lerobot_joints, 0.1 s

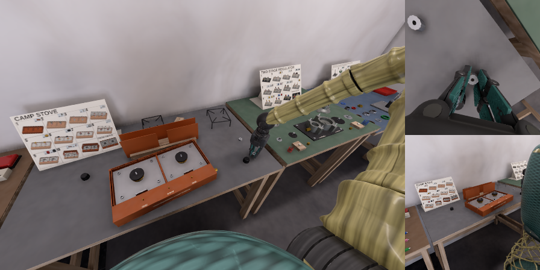R joints 144 51 -2 117 -75 -39 -91, 578 -492 29, 1 0 -100, -83 -55 -1, 18. Torso joints 678. Base. Head -18 43. Camera 130 -27 692, 70 -23 -68, -31 -95 0
{"j1.pos": 143.6, "j2.pos": 50.8, "j3.pos": -1.7, "j4.pos": 117.0, "j5.pos": -74.6, "j6.pos": -38.8, "j7.pos": -90.9, "grip.pos": 16, "t1.pos": 678.1, "forward.pos": 0.0, "left.pos": 0.0, "turn_left.pos": 0.0, "pan.pos": -17.9, "tilt.pos": 42.6}

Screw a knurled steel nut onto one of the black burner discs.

{"j1.pos": 145.6, "j2.pos": 49.8, "j3.pos": 0.0, "j4.pos": 119.0, "j5.pos": -73.6, "j6.pos": -41.3, "j7.pos": -92.6, "grip.pos": 8, "t1.pos": 677.3, "forward.pos": -0.1, "left.pos": 0.0, "turn_left.pos": 0.0, "pan.pos": -17.9, "tilt.pos": 42.6}
